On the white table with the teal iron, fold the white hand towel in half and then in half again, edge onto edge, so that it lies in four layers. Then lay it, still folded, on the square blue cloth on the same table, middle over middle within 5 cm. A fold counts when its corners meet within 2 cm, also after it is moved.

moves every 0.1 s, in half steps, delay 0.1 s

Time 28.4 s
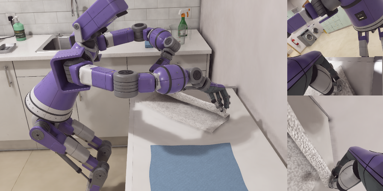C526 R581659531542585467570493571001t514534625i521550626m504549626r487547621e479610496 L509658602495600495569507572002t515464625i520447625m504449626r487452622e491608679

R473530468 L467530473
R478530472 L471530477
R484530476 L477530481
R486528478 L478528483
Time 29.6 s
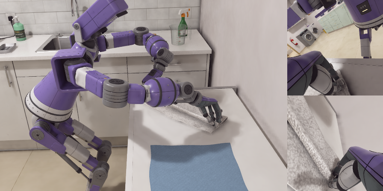C526 R573669522542585467570493571001t514534625i521550626m504549626r487547621e471614489 L501668593495600495569508572001t516464625i521447625m504449626r487452622e493612676

R501502491504500505500t501495499i500514501m499515500r499517502 L492504497t500507499i501487501m500484500r500485501
R500502489508500508500t500484499i500523500m500524499r499529502 L490502496t499517499i500481500m500481500r499476500
R496502486509498511500t499481500i500525499r500521500 L488502492t501520500i500480500m501478499r500476499
R493500488512498512500i500517498m500514499r501510498 L488502488t500515500i500486499r501485499
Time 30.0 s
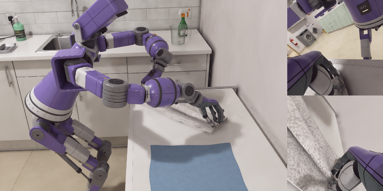C526 R572669521537588471570494571032t515522625i521570626m504570625r486572624e471614489 L499669592494600495570508571032t515477624i521430625m504430625r486430622e493612676

R487500484512498512500t500494500i500507499m500507500r501505498 L485502485t500506500i500493500m500493500r501493499
R483500481511500511500 L482500482i500498500r501498500
R480500478507500506500 L478500479
R479500476 L477500477
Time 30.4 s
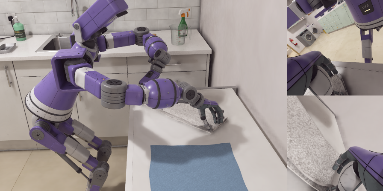C526 R569669517531592478570493571045t515516625i521577625m504576625r487577622e469615487 L496669589494600495569508571045t515484624i521423625m504423625r488423622e494612674

R477500475e475494482 L477500475
R474500474 L474498474
R477496475 L477496475
R479492481 L478492479
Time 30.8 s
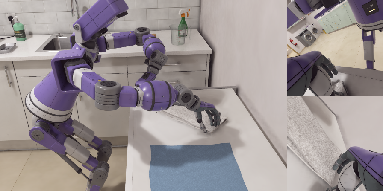C526 R564669512531592478570493571045t515516625i521577625m504576625r487577622e463614484 L491668584494600495570508571045t515483624i521423625m504423625r488422622e495611671

R485484485 L485486485
R489476489 L489476489
R495466493 L495466493
R500464500 L500464500
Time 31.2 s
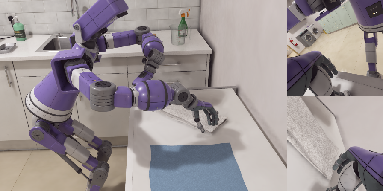C526 R561664509532592478570493571045t515516625i521577625m504576625r487577622e460613482 L488664581494600495570508571045t515483624i521423625m504423625r488422622e495609669

R501476502 L503476501
hold
R500500500 L500500500
hold
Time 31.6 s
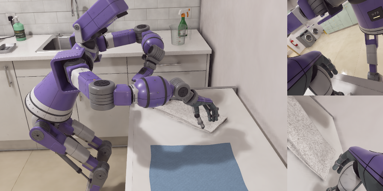C526 R561661510531592478570493571045t515516625i521577625m504576625r487577622e460612482 L489661581494600495569508571045t515483624i521423625m504423625r488422622e495607670

R503500501501500502500i500501500m500501500r500501500 L501498502
R504492505503510503500 L505486511498496501500
R509484507507520501500 L512472523496492502500
R514478514510534502500 L521462539496486502500
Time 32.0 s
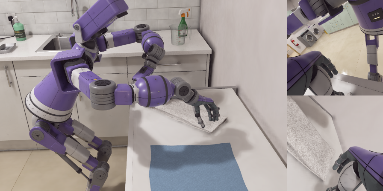C526 R562659510529593478575492566046t515516625i521578625m504577625r487578622e461612482 L490658583494600493568509573045t515483624i521423625m504423625r488422622e494606673

R518478518512544504500 L529456553496482502500e473480561
R522480521515550505500 L534458566494480502500e464482569
R520486518517550504500 L535466574494480502500
R517494515518552506500e526488522 L537478584495478504500
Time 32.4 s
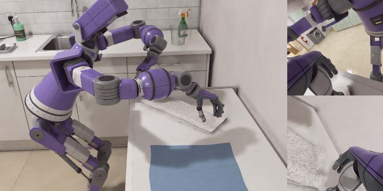C526 R566656514519596480592490537046t515516625i521578625m504577625r487578622e466609486 L496650596494599489557513581045t515483624i521423625m504423625r488422622e487603686

R517494515517552504500e529486523 L540486590494478502500
R518500516517554504500e532490525 L542496595494478502500
R518502516517552504500e533494527 L541500593494478502500
R520502516518552506500e535494531 L542500595495478504500
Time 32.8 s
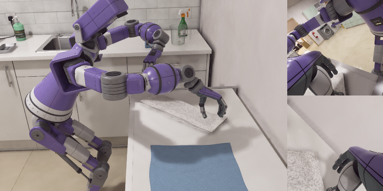C526 R569656517509599487600491500046t515516625i521578625m504577625r487578622e472607491 L504648614494598484543517589045t515483624i521423625m504423625r488422622e477606700

R520504516518552506500e536494535 L542500595495478504500
R518506516517552504500e540496538 L543500597497478503500
R518506516517552504500e535498537 L541500593496480502500
R518506516517552504500e537496543 L541500593494480502500
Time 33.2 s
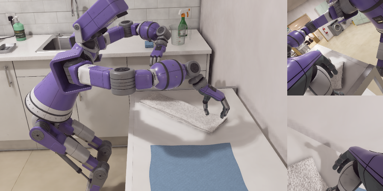C526 R572657521503600497593496463046t515516625i521578625m504577625r487578622e480606498 L513648634495598479528521593045t515483624i521423625m504423625r488422622e467609709

R518504516515550505500 L540500591494478502500
R517504515515546505500 L536500587496480502500
R514504512512540504500 L530498572496484502500
R509506507510530502500 L522500552499488503500
